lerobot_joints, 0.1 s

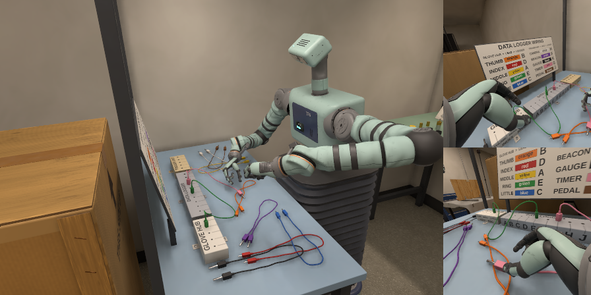R joints 14 35 -27 123 61 -58 68, 397 -55 872, -12 75 -65, 99 15 -1, 16, tips 13 19 105, 13 59 106, 5 36 62. L joints 30 102 -29 124 134 -24 14, 439 242 1057, 1 -63 -77, -95 25 -21, 14, tips 13 -20 104, 13 -58 105, 5 -36 62. Torso joints 247. Base. Camera 768 1020 1535, -26 -88 -40, -95 30 -5
{"right_j1.pos": 13.6, "right_j2.pos": 35.2, "right_j3.pos": -27.4, "right_j4.pos": 123.5, "right_j5.pos": 61.2, "right_j6.pos": -58.1, "right_j7.pos": 67.9, "right_grip.pos": 20, "right_thumb_x.pos": 13.3, "right_thumb_y.pos": 18.9, "right_thumb_z.pos": 105.0, "right_index_x.pos": 13.2, "right_index_y.pos": 59.5, "right_index_z.pos": 105.6, "right_middle_x.pos": 5.2, "right_middle_y.pos": 36.2, "right_middle_z.pos": 61.9, "left_j1.pos": 29.9, "left_j2.pos": 101.8, "left_j3.pos": -28.6, "left_j4.pos": 123.9, "left_j5.pos": 133.6, "left_j6.pos": -23.8, "left_j7.pos": 14.0, "left_grip.pos": 18, "left_thumb_x.pos": 12.9, "left_thumb_y.pos": -20.4, "left_thumb_z.pos": 104.3, "left_index_x.pos": 12.8, "left_index_y.pos": -58.0, "left_index_z.pos": 105.0, "left_middle_x.pos": 5.2, "left_middle_y.pos": -36.5, "left_middle_z.pos": 62.2, "t1.pos": 247.2, "forward.pos": 0.0, "left.pos": 0.0, "turn_left.pos": 0.0}

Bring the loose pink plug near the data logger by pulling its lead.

{"right_j1.pos": 12.3, "right_j2.pos": 30.8, "right_j3.pos": -29.7, "right_j4.pos": 122.0, "right_j5.pos": 54.8, "right_j6.pos": -57.7, "right_j7.pos": 68.2, "right_grip.pos": 20, "right_thumb_x.pos": 13.2, "right_thumb_y.pos": 19.0, "right_thumb_z.pos": 105.0, "right_index_x.pos": 13.2, "right_index_y.pos": 59.2, "right_index_z.pos": 105.6, "right_middle_x.pos": 5.4, "right_middle_y.pos": 36.5, "right_middle_z.pos": 61.5, "left_j1.pos": 30.0, "left_j2.pos": 101.8, "left_j3.pos": -28.7, "left_j4.pos": 123.9, "left_j5.pos": 133.5, "left_j6.pos": -23.8, "left_j7.pos": 14.1, "left_grip.pos": 18, "left_thumb_x.pos": 13.0, "left_thumb_y.pos": -20.5, "left_thumb_z.pos": 104.3, "left_index_x.pos": 13.1, "left_index_y.pos": -58.3, "left_index_z.pos": 105.1, "left_middle_x.pos": 5.1, "left_middle_y.pos": -36.5, "left_middle_z.pos": 62.1, "t1.pos": 247.2, "forward.pos": 0.0, "left.pos": -0.2, "turn_left.pos": 0.0}
